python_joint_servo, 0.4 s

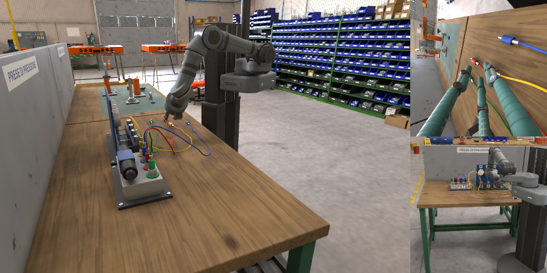R joints 41 71 67 90 -87 73 -16, -183 -344 58, -70 44 -57, 70 58 -41, 35. Torso joints 751. Base. Camera 718 -1232 432, -57 74 -36, 80 61 -1
arm.servo_j([0.720, 1.247, 1.174, 1.572, -1.524, 1.271, -0.277])
arm.gripper.move(0.035)
torso.move(0.751)
base.move(0.000, 0.000, 0.000)

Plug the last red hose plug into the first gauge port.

arm.servo_j([0.715, 1.254, 1.194, 1.567, -1.529, 1.251, -0.255])
